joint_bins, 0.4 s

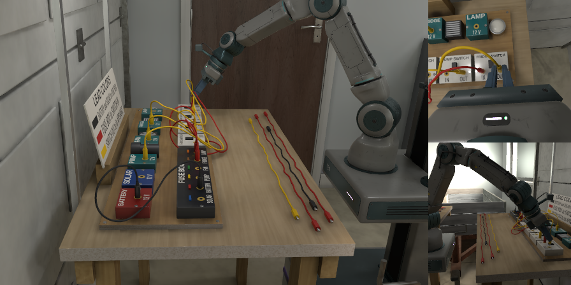R joints 36 27 3 96 34 33 -59, 619 -289 865, 57 0 -82, 1 -100 0, 11. Torso joints 329. Base. Camera 672 1223 1266, -8 -93 -36, -100 7 3

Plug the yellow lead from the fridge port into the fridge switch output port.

130 131 131 131 131 122 123 0 128 128 128 128
